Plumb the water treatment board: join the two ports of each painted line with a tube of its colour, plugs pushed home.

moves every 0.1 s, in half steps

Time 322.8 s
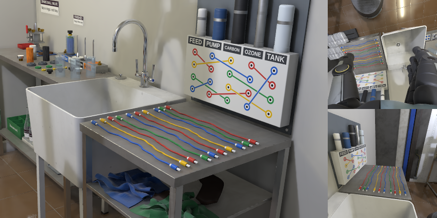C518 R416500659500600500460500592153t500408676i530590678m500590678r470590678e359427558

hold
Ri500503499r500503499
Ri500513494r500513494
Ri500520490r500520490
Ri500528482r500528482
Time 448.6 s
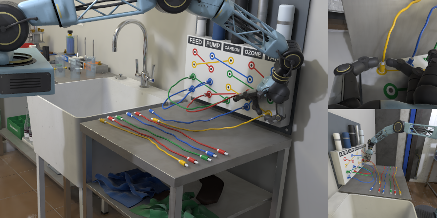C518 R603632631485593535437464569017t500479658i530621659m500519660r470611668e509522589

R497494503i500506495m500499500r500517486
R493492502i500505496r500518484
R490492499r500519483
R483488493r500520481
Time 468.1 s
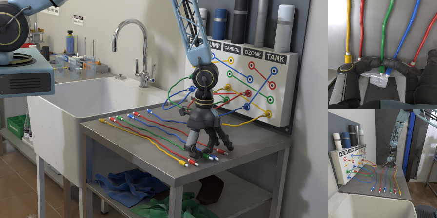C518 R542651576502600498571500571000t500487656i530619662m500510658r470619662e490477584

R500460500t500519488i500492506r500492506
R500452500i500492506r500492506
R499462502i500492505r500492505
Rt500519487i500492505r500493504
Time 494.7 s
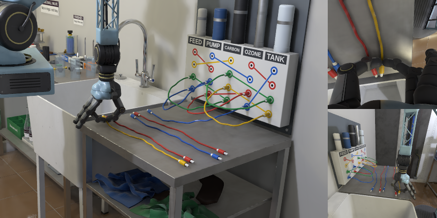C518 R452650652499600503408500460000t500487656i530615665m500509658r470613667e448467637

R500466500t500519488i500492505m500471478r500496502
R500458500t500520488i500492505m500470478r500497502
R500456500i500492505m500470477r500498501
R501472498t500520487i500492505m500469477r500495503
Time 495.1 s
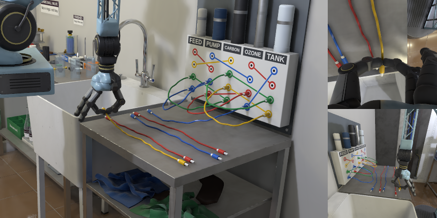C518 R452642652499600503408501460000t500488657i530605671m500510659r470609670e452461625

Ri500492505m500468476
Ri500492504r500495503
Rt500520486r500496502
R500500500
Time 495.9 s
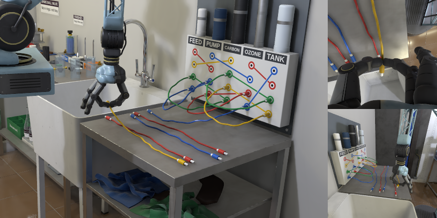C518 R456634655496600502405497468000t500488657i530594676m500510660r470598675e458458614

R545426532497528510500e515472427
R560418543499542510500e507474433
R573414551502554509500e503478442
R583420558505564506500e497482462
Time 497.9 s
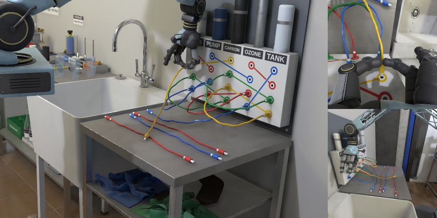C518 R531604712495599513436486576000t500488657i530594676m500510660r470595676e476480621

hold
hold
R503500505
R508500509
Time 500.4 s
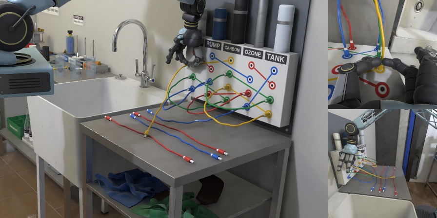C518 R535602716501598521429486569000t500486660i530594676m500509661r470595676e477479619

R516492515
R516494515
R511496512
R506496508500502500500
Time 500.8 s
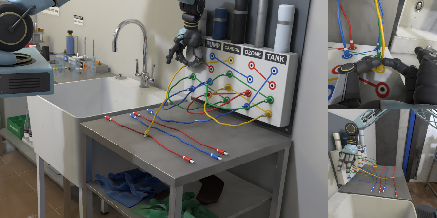C518 R535602716501598522429486569000t500487660i530594676m500509661r470595676e477479619

R503496503497504503500
R502498501494508505500
R502498501495506503500
hold
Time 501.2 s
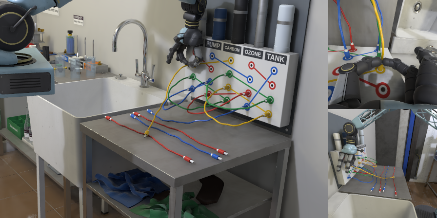C518 R535602716498598518432486572000t500487660i530594676m500509661r470595676e477480621

hold
Ri500501499m500467473r500501500
Rt500515488i500511495m500478483r500510495
R500498500500502500500t500501495i500517491m500497494r500517491
Rt500494498i500522487m500508499r500521487
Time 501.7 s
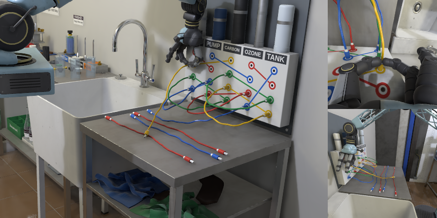C518 R535602716498598518433486573000t500486660i530603672m500510661r470603672e477480621

Rt500493498i500519487m500510499r500518488
Rt500493499i500515489m500510501r500514489
R501500498m500504501
Rt500498500
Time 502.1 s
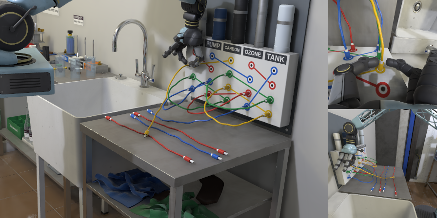C518 R535602716499598518433486573017t500479657i530624658m500519660r470622660e476480621

Rt500500501i500501499m500499500r500504496
R497500497t500501501r500504496
R492498493e491490502
R485494487r500504496
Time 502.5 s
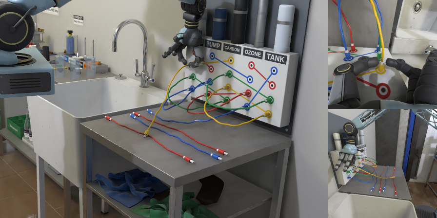C518 R535602715499598518433486573016t500479658i530623658m500518660r470622660e476479621

R477482481r500503497
R462464466
R445450454498500499500i500502498
R423452437494500498500
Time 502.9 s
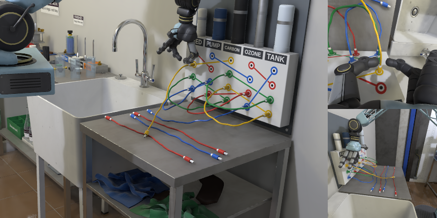C518 R526595708499598518433486573016t500480658i530623658m500518660r470621660e470468615

R410468423492502500500r500503497
R409490412491514502500
R418508405491532502500
R431524402491552502500r500503497
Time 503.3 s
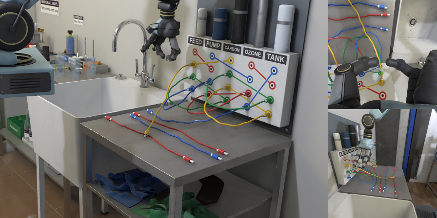C518 R507592690502599513442491581016t500480658i530623659m500518660r470620661e455452607

R445536404493568504500
R460542409494576505500r500503497
R471544416497576503500r500503497
R475544422499576502500r500503497
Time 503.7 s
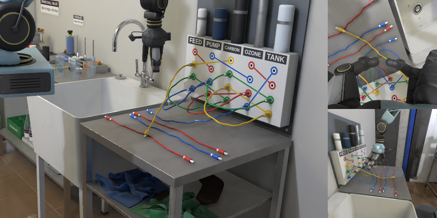C518 R498601670505600508493492599016t500480658i530623659m500518660r470618663e445445607

R477544422499576502500r500507494
R479544423498576501500
R480544425498576501500
R482544428499574502500r500503497
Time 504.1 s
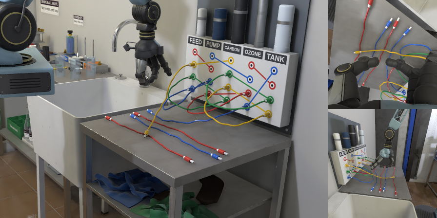C518 R493611653507600504550493586016t500480658i530623659m500518660r470624658e440445610

R486544427499574502500
R491544433499576502500
R497544441500576500500
R505544447500574500500
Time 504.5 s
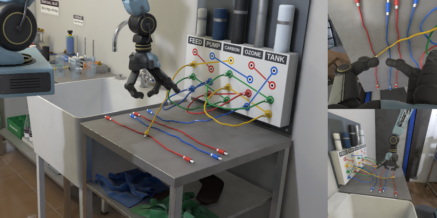C518 R491620640507600501586493551016t500480658i530623659m500518660r470624657e441448615

R512544452500574500500
R516542455500574500500
R518540461500568500500e525532528
R515534469500556500500e522528523
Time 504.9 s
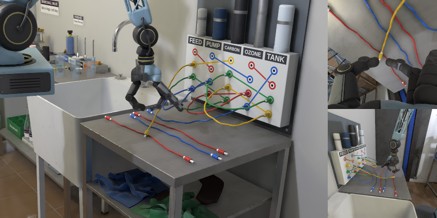C518 R494630628506600497599493490016t500480658i530623659m500518660r470625657e447454621

R513524479501542498500e516520515
R506512487501522498500e508510509
Re501504504
hold
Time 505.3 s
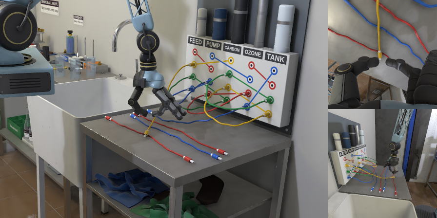C518 R496634625506600496595493470016t500480658i530623659m500518660r470625657e449457623

hold
R498520501504490499500
R496540501507482498500
R496552499509480498500
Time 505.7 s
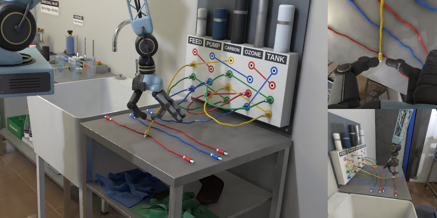C518 R495638626507600499597493476016t500480658i530623659m500518660r470625657e455459620

R493552502509482498500
R494546500507488498500
R498538499
R500530500
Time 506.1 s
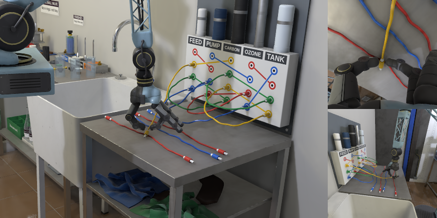C518 R495648626508600504599492485016t500480658i530623659m500518660r470625657e468466614

R500524500
R500512500
R500504500
hold
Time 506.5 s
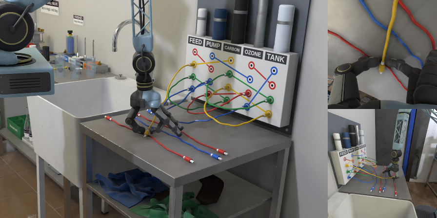C518 R494651626508600504599493485015t500480657i530623659m500518660r470625657e471469613

hold
R501496498
R501490498t500499501
R500492500t500499501
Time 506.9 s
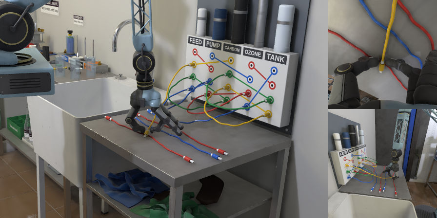C518 R495650626508600504599492485016t500480658i530623659m500518660r470625657e471468613

hold
hold
hold
Rt500504500i500502498m500496500
Rt500505500m500495500
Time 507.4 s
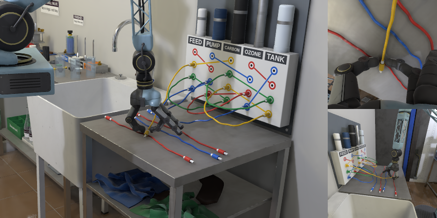C518 R495650626508600504599492485013t500481658i530623659m500517660r470625657e470467613

Rm500495500
Rt500504500m500495500
Rt500504500m500495500
Rt500504500m500495500
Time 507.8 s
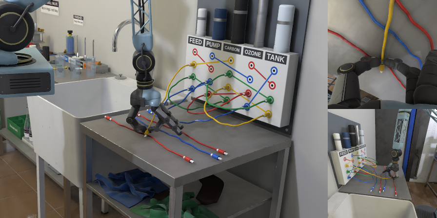C518 R495650626508600504599492485004t500485659i530622659m500512661r470625657e470467613

Rt500505496i500501499m500490494r500497503
Rt500514491i500498502m500478486r500493506
Rt500520486i500494505m500469477
Ri500492506m500471478r500492506
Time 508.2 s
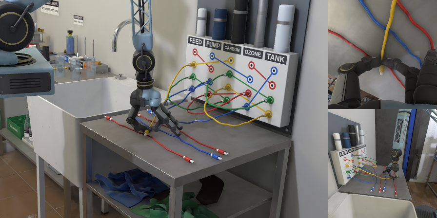C518 R495650626508600504599492485000t500487657i530618663m500509660r470619662e470467613

R500496500i500491506r500492506
R500490500i500494504m500471478r500492506
R501482498i500498501r500492505
R501472498r500492505
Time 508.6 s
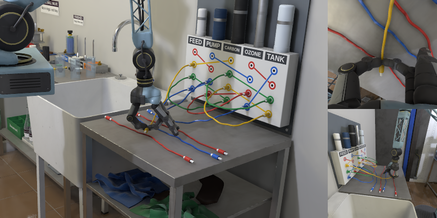C518 R495647626508600504599492485000t500487658i530604673m500510660r470609669e468466613

R500462500i500503498r500492505
R500454500t500519487r500492505
R500462500r500493504
R500482500
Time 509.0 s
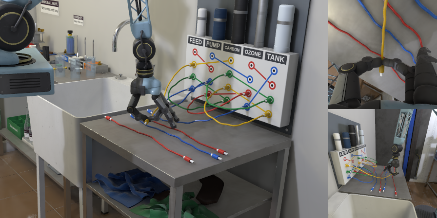C518 R495639626508600504599492485000t500488658i530604673m500510660r470600674e461459612

R500496500
Rm500470477r500498501
hold
R506488502498492499500
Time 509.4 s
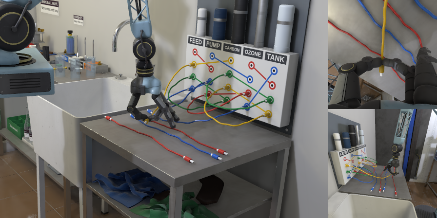C518 R495638626508600504599492486000t500488658i530604673m500510660r470598675e460458612

R515468506496478499500
R522446509494464498500
R528428510490450497500t500520486m500469476r500499500
R525420505491440495500m500467474
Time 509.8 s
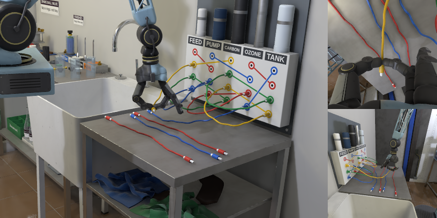C518 R500625628509600502598490518000t500488658i530604673m500510660r470597676e451452613

R512420495491432495500r500499500
R503428482493428496500t500521485r500498501
R497438480496428499500
R505448491498428499500
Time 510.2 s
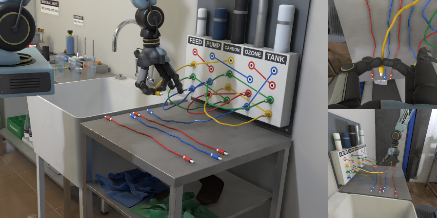C518 R500610625511599503574490566000t500488658i530604673m500510660r470595676e442442601

R524450505498426499500
R539450518498426499500
R549450525500428500500
R555450531500428500500e520500460
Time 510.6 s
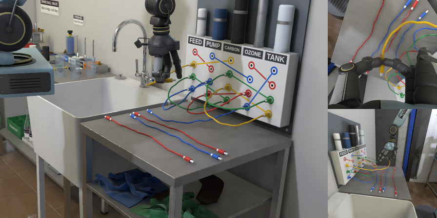C518 R509599629509599508527490596000t500488658i530604673m500510660r470595676e444438588

R563448535501428498500
R565450540501428498500
R569450541501428498500
R576452548502428501500
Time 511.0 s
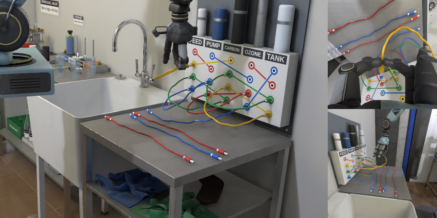C518 R524588638504599511472491595000t500488658i530604673m500510660r470595676e450440581

R583456556502430501500
R593466565502440501500
R598482571503458503500
R597498575503476503500
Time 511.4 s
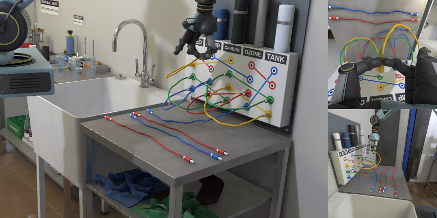C518 R541581650498599513439489578000t500488658i530604673m500510661r470595676e466451581

R594514578503490503500
R583524573501498502500
R566530559
R550530542502502501500
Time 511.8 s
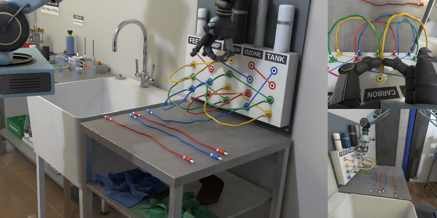C518 R561586666494599513435486575000t500488658i530604673m500510661r470595677e482468590

R536526532
R523520519
R508510509
hold
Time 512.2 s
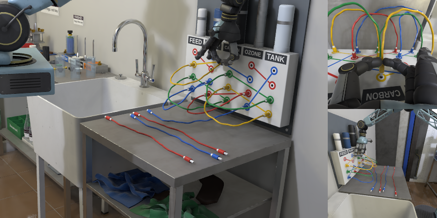C518 R565590670494599514436486575000t500488658i530604673m500510661r470595677e486476594

R498498499
hold
R501500502
R505500504
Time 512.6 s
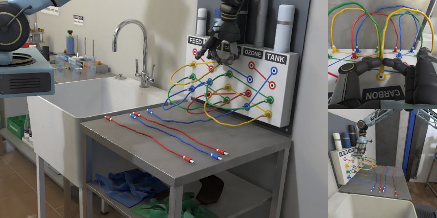C518 R565589670495599514436486575000t500488658i530605673m500510661r470595677e486476594

R510502507
R510504509
R508506509
R507506506
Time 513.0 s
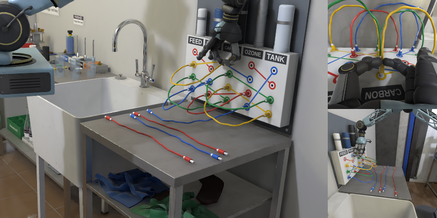C518 R567591672494599514436486575000t500488658i530605672m500510661r470595677e487478595

R507502506
R507492504
R505484504
R505486504
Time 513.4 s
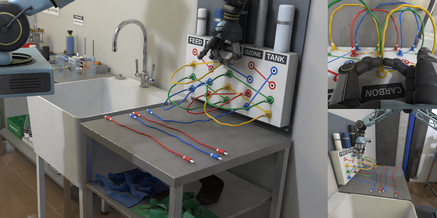C518 R568590672494599514436486575000t500487659i530605672m500510661r470595677e488479596

hold
R503494505501500498500t500522484m500466472
hold
hold
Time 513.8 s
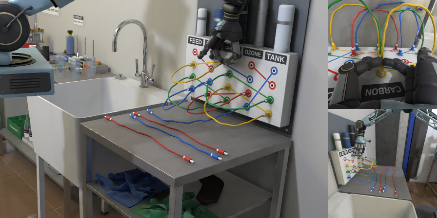C518 R568589672495599514436486575000t500487659i530605672m500510661r470595677e488479596

R503488505
R502482507
R503482509506496493500
R509488513510494488500
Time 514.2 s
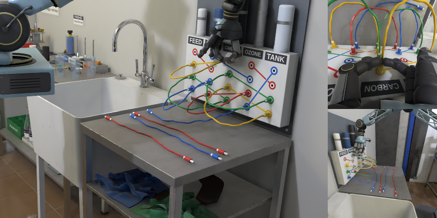C518 R568588673496599515434486574000t500487660i530605672m500509661r470595677e487477596

R511490512512490487500t500524482m500466472
R515488513513488485500
R518486516510492488500
R519484520
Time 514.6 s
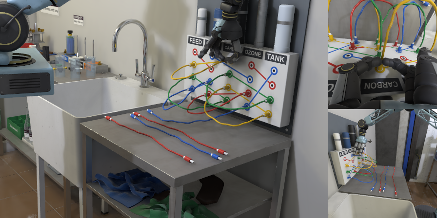C518 R569588674502598521429486569000t500487660i530605672m500509662r470595677e486475592

R516492517
R514492517
R514494517
R514496517
R509496513502500499500
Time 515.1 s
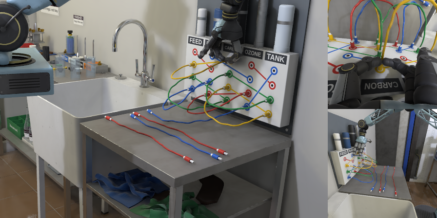C518 R569588674502598521429486569000t500487660i530605672m500510661r470595677e487475592

R504496507499502502500
R501498504497504503500
R499500504494506505500
R499500502495506503500
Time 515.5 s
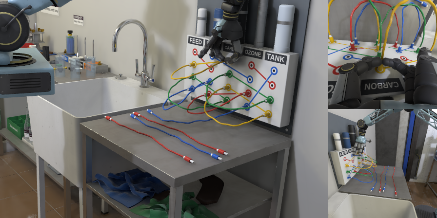C518 R569588674499598518432486572000t500487660i530605672m500509662r470595677e487476594

hold
R499498502
hold
hold
